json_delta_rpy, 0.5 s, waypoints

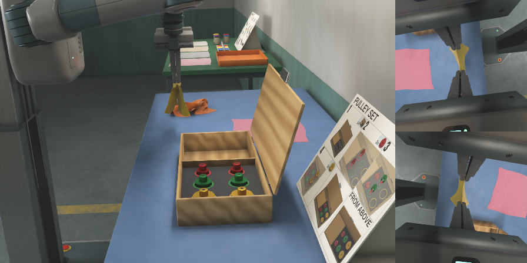R 451 59 1030, 0 14 -99, 100 1 0, 2. L 449 149 1032, 0 -14 -99, -100 0 0, 3. Base. Camera 519 -1494 1379, 0 94 -33, 100 -1 -4

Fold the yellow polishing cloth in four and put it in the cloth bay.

{"right": {"position": {"x": -0.3, "y": 0.3, "z": 2.0}, "rotation": {"roll": 0.0, "pitch": 0.1, "yaw": -0.1}, "grip": 0.00}, "left": {"position": {"x": -0.2, "y": -0.4, "z": 1.9}, "grip": 0.00}, "base": {"forward": 0.1, "left": -0.1, "turn_left": 0.0}}
